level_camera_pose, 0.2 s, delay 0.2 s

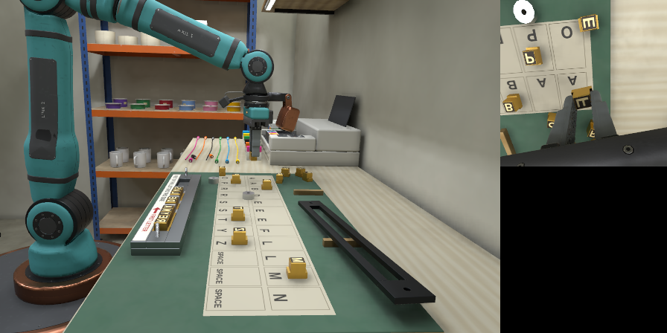R 17 181 987, 0 100 0, -20 0 98, 19. Camera 263, 1 22 98, 100 -3 0
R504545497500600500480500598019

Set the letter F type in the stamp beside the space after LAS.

R483544470500600500419500558000
